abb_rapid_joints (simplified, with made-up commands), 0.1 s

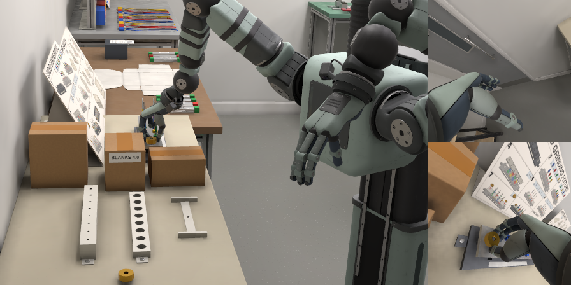R joints 135 17 -64 128 -31 24 3, 294 -544 63, -1 0 -100, 58 -81 0, 17, tips 9 23 103, 21 55 105, 4 49 103, -9 36 46. L joints 166 55 44 98 80 -13 -43, 469 380 331, 0 0 -100, -97 -23 0, 81, tips 13 10 103, 18 -89 104, 3 -89 105, -11 -90 102. Torso joints 727. Base. Camera 1134 1160 718, -49 -80 -33, -86 51 4
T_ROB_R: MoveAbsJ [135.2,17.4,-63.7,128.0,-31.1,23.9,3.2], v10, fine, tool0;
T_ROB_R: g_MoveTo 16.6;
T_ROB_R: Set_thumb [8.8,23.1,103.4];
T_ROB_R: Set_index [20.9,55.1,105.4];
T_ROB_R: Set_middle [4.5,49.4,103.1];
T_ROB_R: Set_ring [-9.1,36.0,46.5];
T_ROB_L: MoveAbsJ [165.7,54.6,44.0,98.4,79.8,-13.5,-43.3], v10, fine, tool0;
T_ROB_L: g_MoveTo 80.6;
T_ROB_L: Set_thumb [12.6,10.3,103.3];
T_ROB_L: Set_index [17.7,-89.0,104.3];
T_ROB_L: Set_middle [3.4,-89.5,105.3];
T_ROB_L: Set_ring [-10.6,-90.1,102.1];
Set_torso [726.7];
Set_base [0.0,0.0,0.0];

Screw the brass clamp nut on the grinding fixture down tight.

T_ROB_R: MoveAbsJ [132.5,12.5,-60.6,128.3,-24.1,22.7,18.5], v200, fine, tool0;
T_ROB_R: g_MoveTo 0.8;
T_ROB_R: Set_thumb [22.2,51.2,91.5];
T_ROB_R: Set_index [17.0,36.1,97.4];
T_ROB_R: Set_middle [4.5,43.4,100.1];
T_ROB_R: Set_ring [-9.1,36.0,46.4];
T_ROB_L: MoveAbsJ [165.4,54.5,44.0,98.1,79.6,-13.5,-43.4], v20, fine, tool0;
